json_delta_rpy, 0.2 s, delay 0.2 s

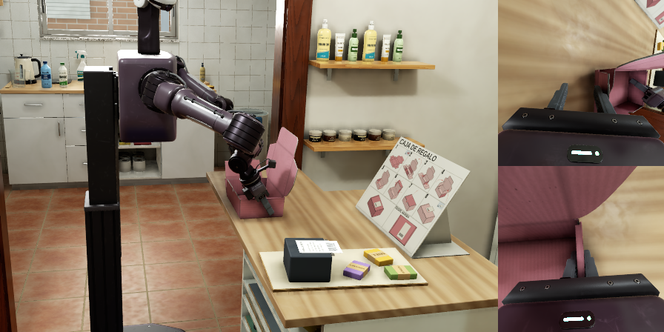R 441 -148 901, 51 0 -86, 1 -100 1, 12. L 450 186 947, 28 -57 -78, -9 -82 57, 49. Base. Camera -73 -1846 1583, 24 93 -29, 97 -24 4

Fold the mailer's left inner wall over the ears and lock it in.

{"right": {"grip": 0.10}, "left": {"position": {"x": -0.7, "y": -20.0, "z": 7.5}, "rotation": {"roll": 0.0, "pitch": -1.8, "yaw": 0.3}}}
